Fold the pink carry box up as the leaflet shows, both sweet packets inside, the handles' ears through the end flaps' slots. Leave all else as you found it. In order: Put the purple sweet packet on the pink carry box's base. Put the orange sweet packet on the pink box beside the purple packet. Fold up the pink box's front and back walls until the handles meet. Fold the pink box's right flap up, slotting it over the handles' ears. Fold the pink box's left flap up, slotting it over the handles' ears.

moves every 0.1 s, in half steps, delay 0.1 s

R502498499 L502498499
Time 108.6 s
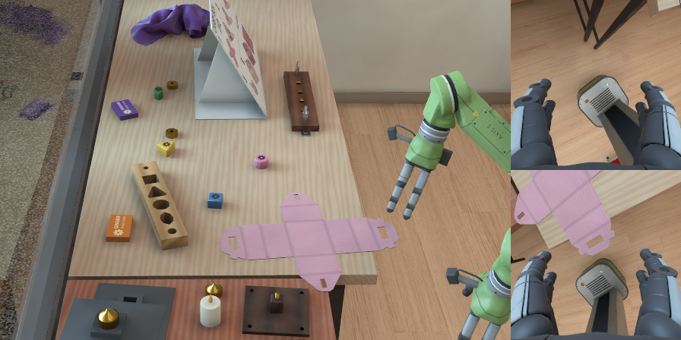C535 R591769621476596489533519592126t518426647i518574647m482574647r482426647e667742596 L606769523485595528531478592126t518574647i518426647m482426647r482574647e687738506

L497490499500492500500
L490478499499482503500
L478458499499464506500
L467438500500448507500
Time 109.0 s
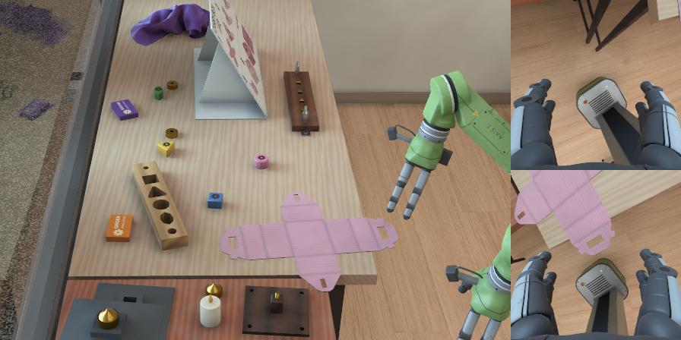C535 R591769620476596489533519592126t518426647i518574647m482574647r482426647e667742596 L604766523482595526524479595126t518574647i518426647m482426647r482574647e686738506

L461424501501438509500
R501500502 L458420500504434510500
L457420499506434513500
L460422499510434515500
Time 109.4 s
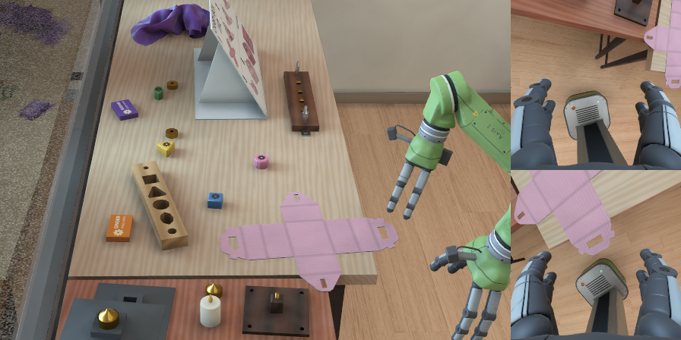C535 R591769621476596489533519592126t518426647i518574647m482574647r482426647e667742596 L595751522467593516482477596126t518574647i518426647m482426647r482574647e680736507

L465432501510444515500
L474448500509460511500
L486470500507476507500
hold
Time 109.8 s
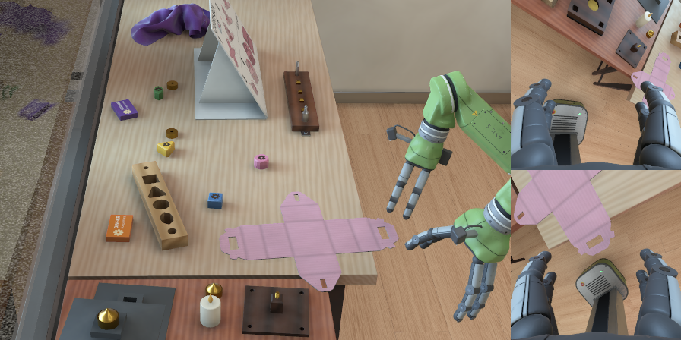C535 R591769621476596489533519592126t518426647i518574647m482574647r482426647e667742596 L588738522455589508453469582126t518574647i518426647m482426647r482574647e673734509

hold
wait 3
L503498498
hold
hold
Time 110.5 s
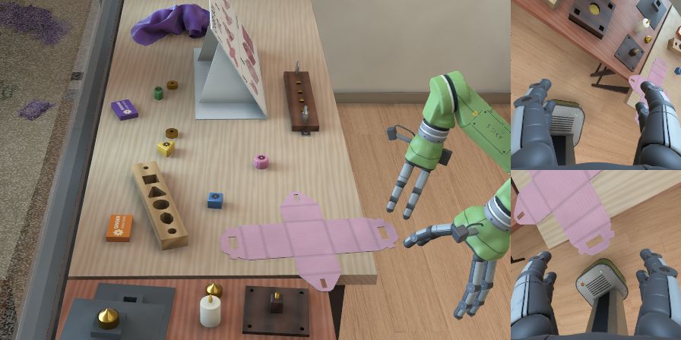C535 R591769621476596489533519592126t518426647i518574647m482574647r482426647e667742596 L588737522454588507451468581126t518574647i518426647m482426647r482574647e673734509

hold
hold
Re497510502
hold
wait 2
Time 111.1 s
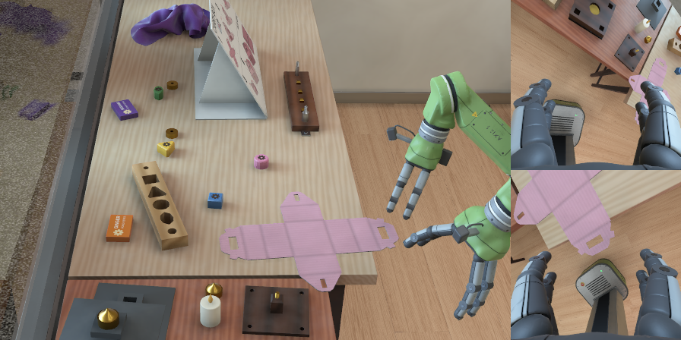C535 R591769621476596489533519592126t518426647i518574647m482574647r482426647e667744596 L588737522454588507451468581126t518574647i518426647m482426647r482574647e673735509

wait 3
B500496501
B501490503
B502482506
B504474509
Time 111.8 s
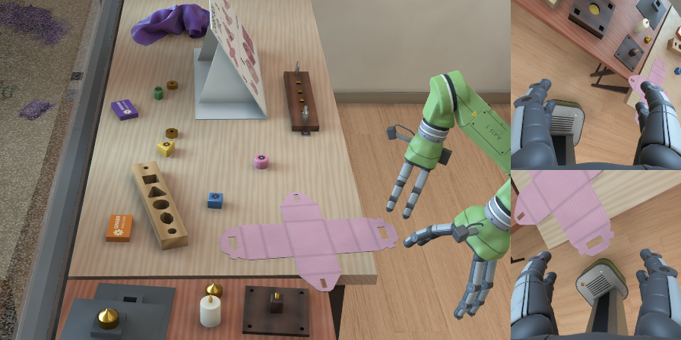C535 R590768621476596490533518593126t518426647i518574647m482574647r482426647e666743598 L588737522453588507451467581126t518574647i518426647m482426647r482574647e672735510

R499502506 B505467511
B505461513
B505455514
B506449516
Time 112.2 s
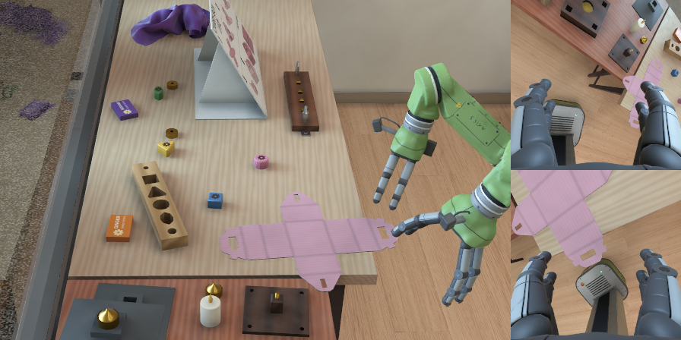C535 R582769630476596489530518594126t518426647i518574647m482574647r482426647e659743608 L583737531453588506449467579126t518574647i518426647m482426647r482574647e668735521

B508445518
B508441520
L499500503 B509437520
B509434521
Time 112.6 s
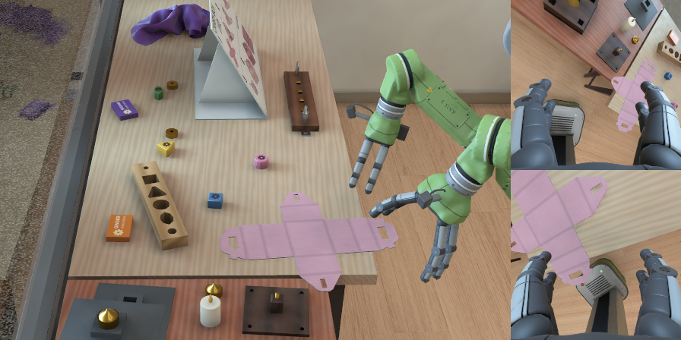C535 R569768644477596487525519595126t518426647i518574647m482574647r482426647e647743626 L575737545453588504445467577126t518574647i518426647m482426647r482574647e660735540

B509433522
B509432523
B509431522
B510431522
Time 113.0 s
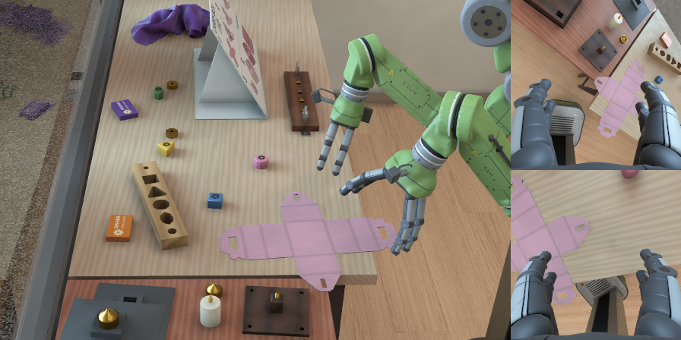C535 R551769661478596486520519596126t518426647i518574647m482574647r482426647e630743648 L563737563453588501440468573126t518574647i518426647m482426647r482574647e649735562

B509433522
B509435522
B508438520
B508441519
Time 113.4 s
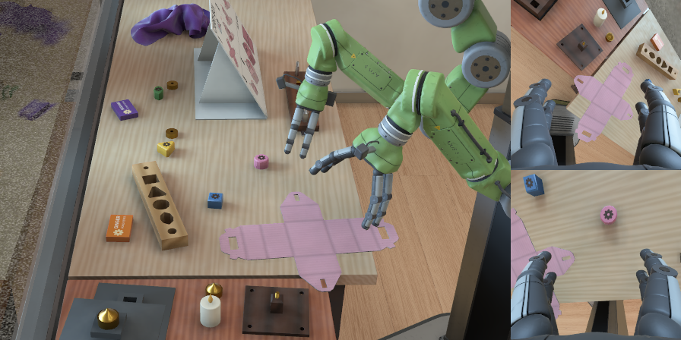C535 R532769677479596484513519597126t518426647i518574647m482574647r482426647e612743668 L550737580453588497435468569126t518574647i518426647m482426647r482574647e636735584

B507446517
B507451516
B506456514
B505462513
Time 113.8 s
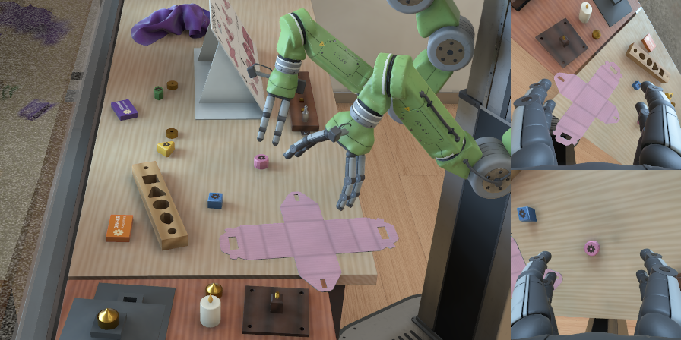C535 R516769689479596483508519598126t518426647i518574647m482574647r482426647e596743684 L539737593453588495432468566126t518574647i518426647m482426647r482574647e624735602

B504469510
B503476508
B502483505
B501490503
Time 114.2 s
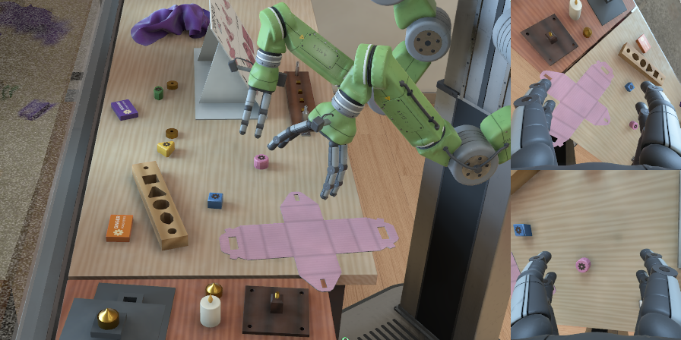C535 R506769695480596483505519598126t518426647i518574647m482574647r482426647e586743693 L532737600454588494430468564126t518574647i518426647m482426647r482574647e617735611

hold
hold
hold
hold
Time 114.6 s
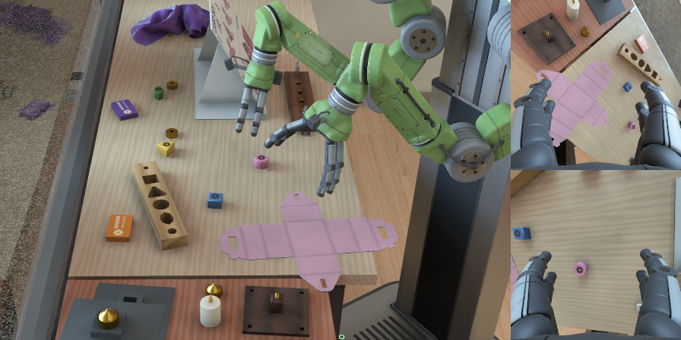C535 R504769696480596483505519598126t518426647i518574647m482574647r482426647e585743695 L531737601454588493430468563126t518574647i518426647m482426647r482574647e616735613

hold
R493498500502506499500t500502500i500498500m500498500r500502500 L503504493502492499500
R485496498504514500500t500508500i500492500m500492500r500508500 L508510479505482497500
R464494494509522499500t500512500i500488500m500488500r500512500e468496508 L518522453507470496500
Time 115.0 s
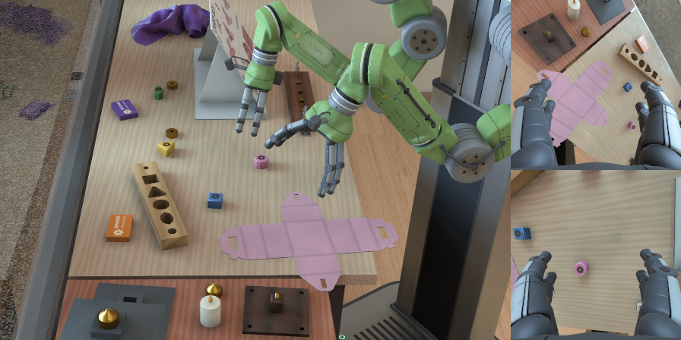C535 R504769696480597483506518598126t518427647i518573647m482573647r482427647e584743695 L531738601454588493429468562126t518574647i518426647m482426647r482574647e616735613

R443492491513530499500t500511500i500489500m500489500r500511500e446494508 L526532432508462495500
R416492491514534500500t500508499i500489499m500489499r500510499e420494505 L532540412508460495500
R398492495514536500500t500506500i500489500m500489500r500511500 L533546402507462496500
R384494504513534502500t500505500i500489500m500489500r500511500 L535548398505464497500
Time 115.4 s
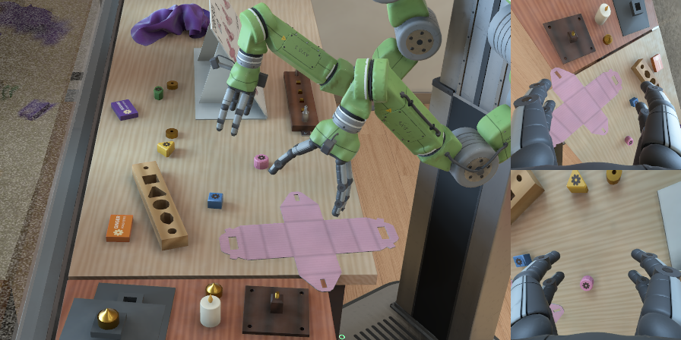C535 R493768695479598495525510596102t518440647i518559647m482559647r482441647e573743697 L536744588459591488415467541126t518574647i518426647m482426647r482574647e617737611

R379494510512532504500t500506500i500488500m500488500r500512500 L535548398505466497500
R380496518513530506500t500507500i500490500m500490500r500510500 L538548399505466497500
R383496528511528507500t500508500i500496500m500496500r500504500 L538548399503466498500
R388496539511528507500t500509500i500497500m500497500r500503500 L535546405502464499500
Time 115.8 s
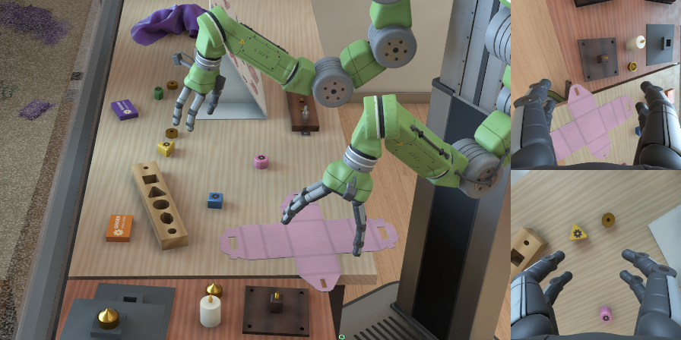C535 R468767697479597509547502588081t518448647i518545647m482545647r482455647e550740695 L542754566465592483407468517126t518574647i518426647m482426647r482574647e619741608

R390498550511528510500t500499500i500496500m500496500r500504500 L532542412503464501500
R396500560511528510500t500506500i500482498m500482498r500518498 L524530433503470501500
R402504570512528511500t500502500i500499500m500499500r500501500 L519520455500478500500
R409506580512528511500t500505500i500504500m500504500 L511508479499488498500
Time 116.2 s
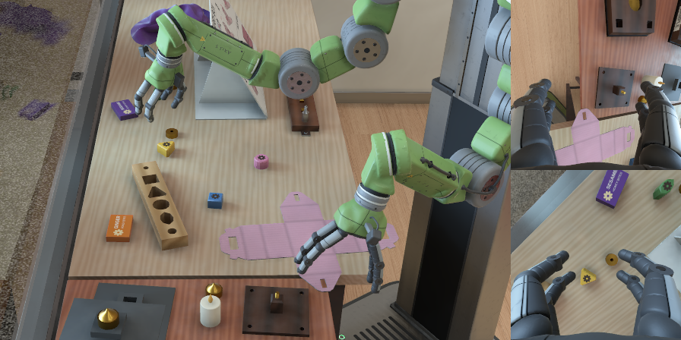C535 R445767707478595521564497577069t518453647i518538647m482538647r482462647e531735695 L549763548470593478406468494126t518574647i518426647m482426647r482574647e619744604

R420508590513528513500
R431508597511530514500
R444512599512530516500
R457516590512526516500 L502500499
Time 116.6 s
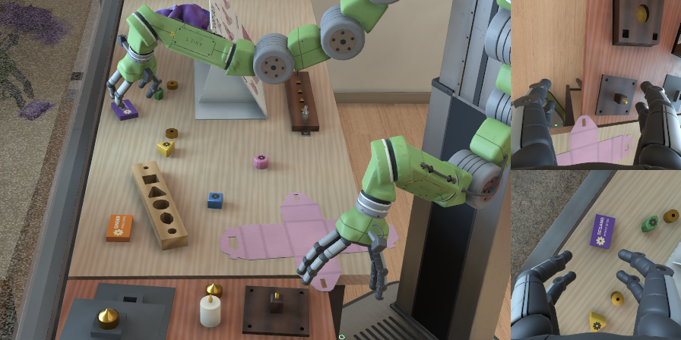C535 R428769724478592533578496562067t518458647i518541647m482541647r482459647e517727700 L550764546472593476406468489126t518574647i518426647m482426647r482574647e619744603

R472520576510520513500
R486516553506514510500
R494510532
R501506516
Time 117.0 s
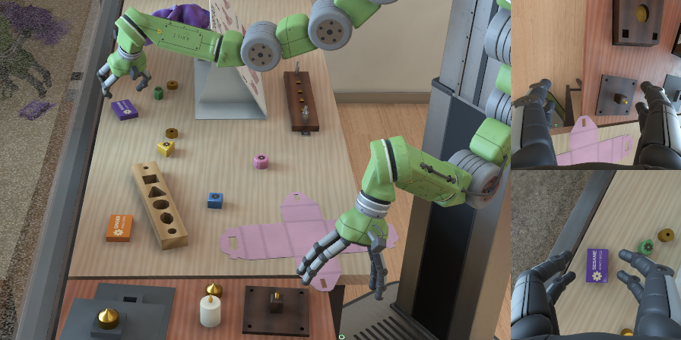C535 R420772740477587543587499549067t518458647i518542647m482542647r482459647e512723704 L550764546472593476406468489126t518574647i518426647m482426647r482574647e619744603

hold
hold
hold
hold
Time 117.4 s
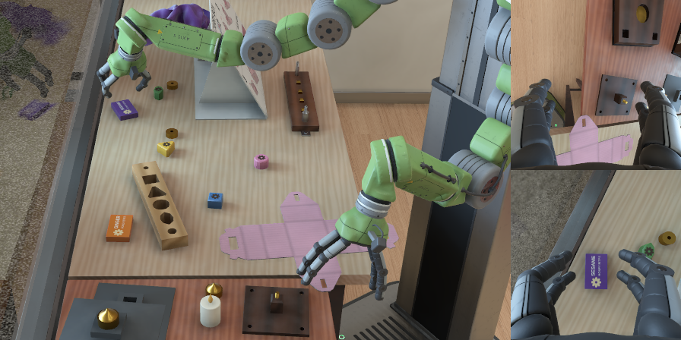C535 R420774742476587543588500548067t518458647i518542647m482542647r482459647e512723705 L550764546472593476406468489126t518574647i518426647m482426647r482574647e619744603

hold
R506496499
hold
R504496500
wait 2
R503508501500504500500
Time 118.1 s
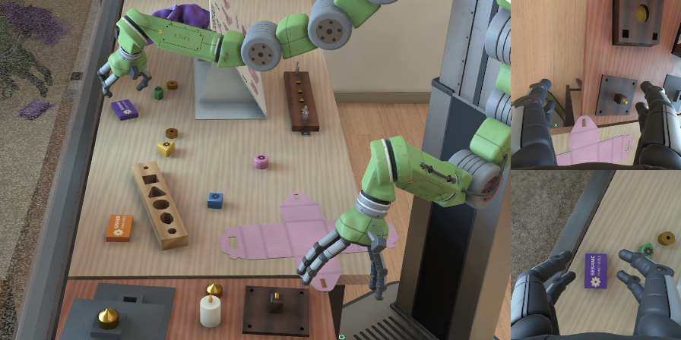C535 R420773742476587543587500548067t518458647i518542646m482542646r482459647e512723705 L550764546472593476406468489126t518574647i518426647m482426647r482574647e619744603

R501522502500506500500
R499536503502506499500
R498544504
R499544503500502500500
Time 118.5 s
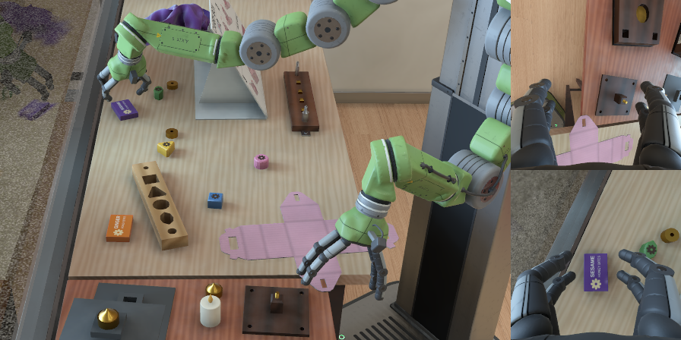C535 R420778742478587544589500546067t518458647i518542646m482542646r482459647e511722705 L550764546472593476406468489126t518574647i518426647m482426647r482574647e619744603

R503538501
R503524501
R504514500501500502500
R503504501
